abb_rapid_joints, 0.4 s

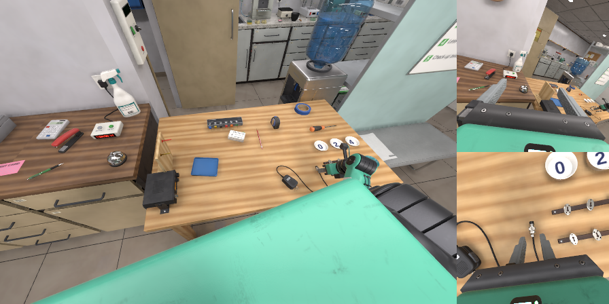R joints -11 11 54 109 31 -90 146, 331 -624 848, 42 -9 -91, -20 -98 0, 30. L joints -17 38 69 106 -63 83 -37, 363 613 1222, 84 -54 -7, -52 -83 21, 110. Torso joints 748. Base. Head -20 53. Camera 121 -25 1531, 57 -21 -80, -34 -94 0
T_ROB_R: MoveAbsJ [-10.7,11.0,54.1,109.0,30.6,-89.9,146.4], vmax, fine, tool0;
T_ROB_R: g_MoveTo 29.7;
T_ROB_L: MoveAbsJ [-17.1,37.6,69.5,106.2,-62.5,83.2,-37.1], vmax, fine, tool0;
T_ROB_L: g_MoveTo 110.0;
Set_torso [748.3];
Set_base [0.0,0.0,0.0];
Set_head [-20.0,52.8];

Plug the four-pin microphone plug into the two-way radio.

T_ROB_R: MoveAbsJ [-10.7,8.7,53.1,107.2,27.2,-85.5,148.8], vmax, fine, tool0;
T_ROB_L: MoveAbsJ [-17.1,37.7,69.5,106.2,-62.5,83.2,-37.1], vmax, fine, tool0;
Set_base [0.0,0.1,0.0];
